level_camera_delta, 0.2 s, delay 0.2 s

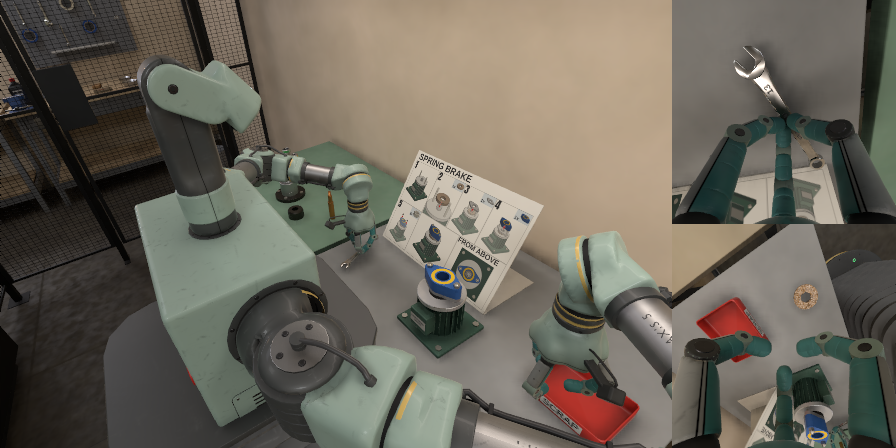R 277 563 338, 0 100 0, -88 0 47, 30, tips 0 -23 132, 20 12 133, -20 12 133. L 5 723 906, 0 100 0, -72 0 69, 1, tips 0 12 145, 4 -5 145, -6 -4 146. Base. Camera 758, -6 57 82, 99 10 0

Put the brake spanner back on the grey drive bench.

R500500500500500500499t500500500i500500499m500500499 L500514499500500500523t500478487i474517476m528517475 B500500500
